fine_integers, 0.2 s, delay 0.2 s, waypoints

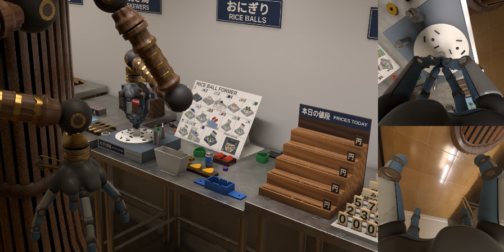R 301 -445 240, 0 0 -100, 77 64 0, 195, tips 0 -110 179, 109 0 179, 0 109 179, -109 0 179. L 3 619 149, 1 0 -100, -10 -99 0, 14, tips 0 17 179, 18 0 179, 0 -17 179, -18 -1 180. Base. Camera 875 -1433 883, -27 90 -33, 96 29 1
30098,-44476,24045,-13328,-28418,39,19540,0,-10964,17891,10940,2,17898,0,10942,17897,-10941,2,17898,272,61889,14889,-31339,1615,-150,1430,0,1687,17861,1773,18,17923,-5,-1703,17859,-1783,-53,17950,0,0,0

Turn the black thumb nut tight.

30045,-44504,24023,-13330,-28419,40,19540,0,-10956,17894,10935,2,17900,0,10935,17900,-10935,2,17900,176,61961,14815,-28632,-12913,-2,1439,0,1639,17861,1780,39,17969,-39,-1684,17875,-1684,-41,17931,-7,-8,-5
